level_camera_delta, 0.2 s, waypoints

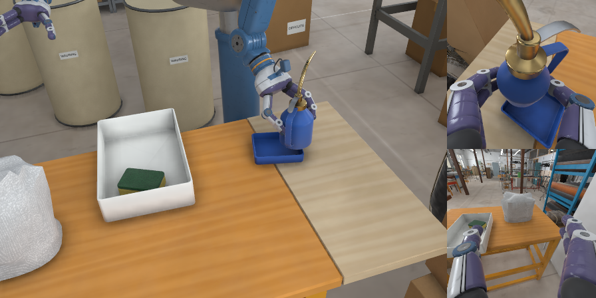R -531 412 1003, 5 18 -98, -99 -9 -6, 126, tips 0 -75 146, 12 74 147, -12 74 147. L 144 583 817, 46 59 -67, -82 0 -57, 68, tips 0 46 145, 12 -39 146, -12 -40 146. Camera 1537, -3 63 78, 100 5 0

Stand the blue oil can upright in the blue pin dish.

R500500500500500500500i500500500m500500500 L476500509500514500485t500461490i500531493m500531493
